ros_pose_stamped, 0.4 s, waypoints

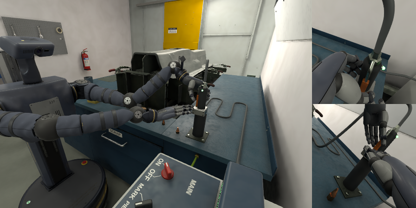R 679 328 92, 42 49 -76, 48 59 65, 29, tips 56 104 74, 26 142 100, 5 153 102, -17 144 98, -40 123 85. L 756 408 211, 43 -57 -70, -80 -61 0, 48, tips 15 -16 124, 21 -80 125, 4 -78 125, -12 -78 121, -27 -80 109. Camera 920 -252 463, -49 78 -40, 84 54 1
right_pose: {position: {x: 0.6793, y: 0.3283, z: 0.0924}, orientation: {x: 0.318, y: 0.884, z: 0.321, w: 0.123}}
right_gripper: {position: 0.0289}
right_thumb: {thumb_x: 0.0556, thumb_y: 0.1036, thumb_z: 0.0742}
right_index: {index_x: 0.0263, index_y: 0.1417, index_z: 0.0995}
right_middle: {middle_x: 0.0047, middle_y: 0.1532, middle_z: 0.1016}
right_ring: {ring_x: -0.0174, ring_y: 0.1444, ring_z: 0.0976}
right_little: {little_x: -0.0397, little_y: 0.1231, little_z: 0.0850}
left_pose: {position: {x: 0.7558, y: 0.4083, z: 0.2109}, orientation: {x: 0.827, y: -0.409, z: 0.344, w: 0.173}}
left_gripper: {position: 0.0480}
left_thumb: {thumb_x: 0.0149, thumb_y: -0.0159, thumb_z: 0.1243}
left_index: {index_x: 0.0215, index_y: -0.0798, index_z: 0.1254}
left_middle: {middle_x: 0.0036, middle_y: -0.0781, middle_z: 0.1252}
left_ring: {ring_x: -0.0122, ring_y: -0.0782, ring_z: 0.1215}
left_little: {little_x: -0.0274, little_y: -0.0804, little_z: 0.1093}

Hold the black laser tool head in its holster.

right_pose: {position: {x: 0.6804, y: 0.3275, z: 0.0902}, orientation: {x: 0.318, y: 0.884, z: 0.321, w: 0.123}}
right_gripper: {position: 0.0285}
right_thumb: {thumb_x: 0.0560, thumb_y: 0.1036, thumb_z: 0.0747}
right_index: {index_x: 0.0263, index_y: 0.1436, index_z: 0.0965}
right_middle: {middle_x: 0.0048, middle_y: 0.1533, middle_z: 0.1016}
right_ring: {ring_x: -0.0173, ring_y: 0.1443, ring_z: 0.0975}
right_little: {little_x: -0.0398, little_y: 0.1231, little_z: 0.0854}
left_pose: {position: {x: 0.7576, y: 0.4094, z: 0.2109}, orientation: {x: 0.827, y: -0.410, z: 0.343, w: 0.174}}
left_gripper: {position: 0.0422}
left_thumb: {thumb_x: 0.0152, thumb_y: -0.0161, thumb_z: 0.1248}
left_index: {index_x: 0.0210, index_y: -0.0698, index_z: 0.1243}
left_middle: {middle_x: 0.0033, middle_y: -0.0763, middle_z: 0.1252}
left_ring: {ring_x: -0.0122, ring_y: -0.0779, ring_z: 0.1215}
left_little: {little_x: -0.0273, little_y: -0.0812, little_z: 0.1093}
